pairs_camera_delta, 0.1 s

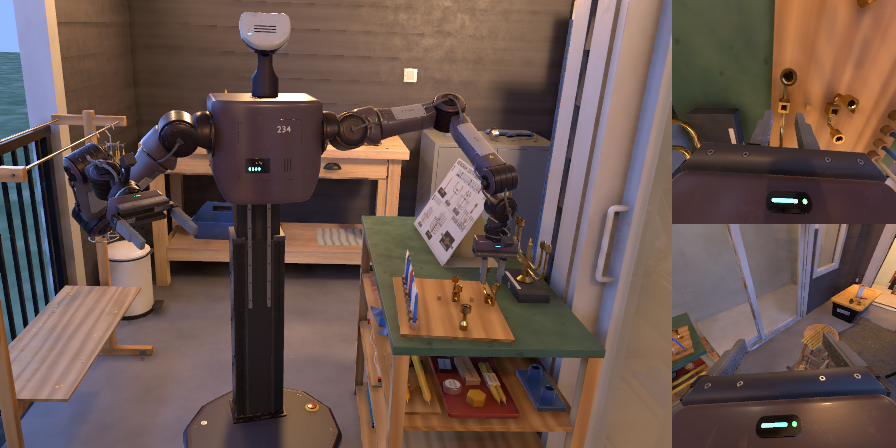R -328 21 1132, 72 54 -44, -62 21 -76, 110. L 423 151 1596, -3 94 33, -100 -4 3, 32. Base. Camera 725, 4 -94 -33

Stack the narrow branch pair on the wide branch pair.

R: position x=+0 y=+0 z=+0 | L: position x=+1 y=+0 z=-1 | base forward=+0 left=+0 turn_left=+0.0
